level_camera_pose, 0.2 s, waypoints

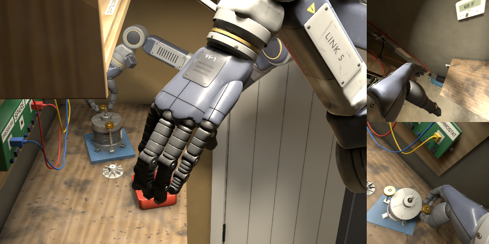R -245 703 1375, 1 100 0, -98 1 -20, 26, tips 17 26 124, 24 66 125, 6 67 124, -10 40 63, -22 40 56. L -6 325 497, -8 100 6, 66 1 75, 96, tips 15 12 123, 21 -106 124, 4 -106 125, -13 -107 122, -28 -104 102. Base. Camera 1678, 0 48 88, 100 0 0
R439676594501600500402501480026t500500500i500500500m500500500r500500500l500500500 L499581374492600506566501575096t500500500i500500500m500500500r500500500l500500500 B500500500

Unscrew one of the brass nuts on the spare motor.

R438676594501600500404501527020t498505500i499498501m501497501r500500503l500499503 L498581374493600505566501575096
